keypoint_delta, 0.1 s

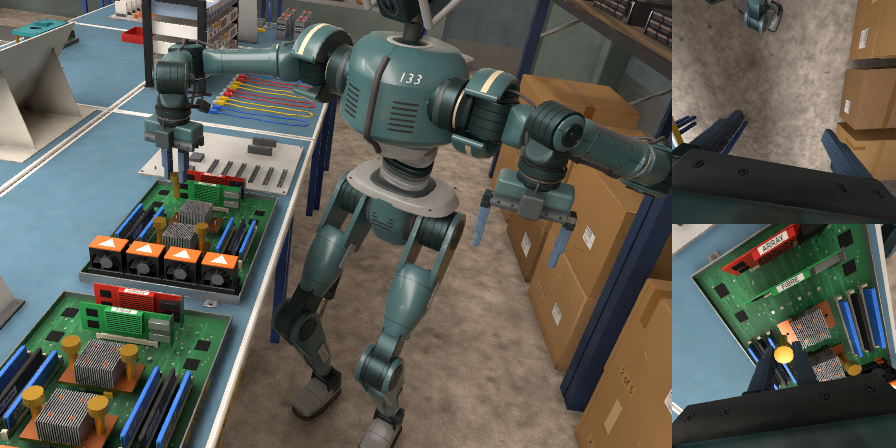R -275 560 1098, 2 100 0, 95 -1 -32, 24. L 345 461 773, 0 100 0, 94 0 -34, 110. Base. Camera 679, 6 50 86, 99 -12 0

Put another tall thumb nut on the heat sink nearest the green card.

R504523489521500489477501509 L500500500 B500500500
